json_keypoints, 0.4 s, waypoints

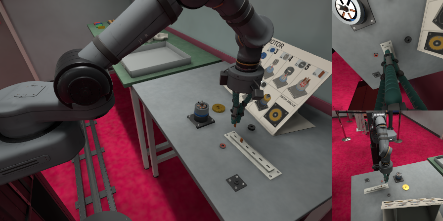R 642 -95 85, 0 0 -100, 92 40 1, 4. Base. Camera 209 -477 535, 32 73 -60, 90 -43 -5
{"arm": {"points": [641.4, -95.2, 205.0, 631.0, -99.9, 84.9, 653.0, -90.2, 85.1]}, "base": [0.0, 0.0, 0.000]}

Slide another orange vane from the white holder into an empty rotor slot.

{"arm": {"points": [626.1, -8.0, 260.7, 613.9, -8.5, 140.9, 634.1, -10.3, 140.6]}, "base": [0.0, 0.2, 0.000]}
